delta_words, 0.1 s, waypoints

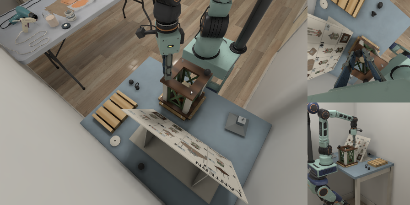R 26 462 378, 2 100 -9, -17 9 98, 26. Base. Camera 698, -5 88 47, 100 6 0

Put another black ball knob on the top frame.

R left 1 down 5 tipaway 0 close 10 B500500500
